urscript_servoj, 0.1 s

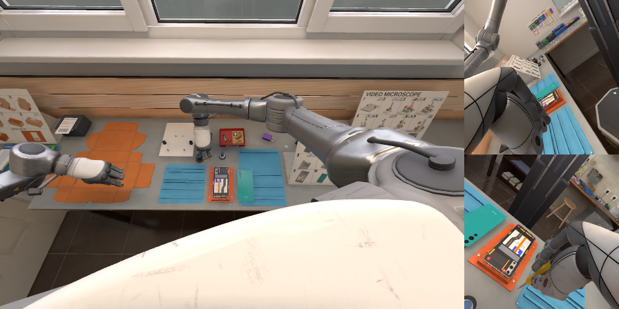R joints 56 19 -66 69 97 -93 -111, 541 -39 138, -3 3 -100, -97 24 4, 4, tips 17 41 133, 25 61 134, 7 62 134, -11 37 72. L joints 42 73 -78 88 -35 63 60, 452 302 240, -9 -29 -95, 30 91 -30, 0, tips 23 -48 87, 19 -50 134, 6 -47 80, -11 -44 71. Torso joints 914. Base. Head -18 60. Camera 121 -18 832, 47 -16 -87, -31 -95 0
servoj([0.9779, 0.3346, -1.1589, 1.2036, 1.6863, -1.6248, -1.9343]) # right
rq_move(244) # right
set_thumb([0.017, 0.041, 0.133]) # right
set_index([0.025, 0.061, 0.134]) # right
set_middle([0.007, 0.062, 0.134]) # right
set_ring([-0.011, 0.037, 0.072]) # right
servoj([0.7312, 1.2803, -1.3699, 1.5279, -0.6102, 1.1054, 1.0504]) # left
rq_move(255) # left
set_thumb([0.023, -0.048, 0.087]) # left
set_index([0.019, -0.050, 0.134]) # left
set_middle([0.006, -0.047, 0.080]) # left
set_ring([-0.011, -0.044, 0.071]) # left
set_torso([0.914])
set_base([0.000, 0.000, 0.0000])
set_head([-0.3152, 1.0462])

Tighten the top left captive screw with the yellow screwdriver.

servoj([1.0388, 0.2859, -1.2937, 1.2104, 1.6426, -1.7738, -2.2316]) # right
rq_move(255) # right
set_thumb([0.021, 0.061, 0.125]) # right
set_index([0.024, 0.052, 0.131]) # right
set_middle([0.006, 0.053, 0.130]) # right
servoj([0.7308, 1.2799, -1.3700, 1.5283, -0.6102, 1.1044, 1.0504]) # left
set_index([0.018, -0.051, 0.134]) # left
set_base([0.000, 0.000, 0.0002])
set_head([-0.3127, 1.0462])
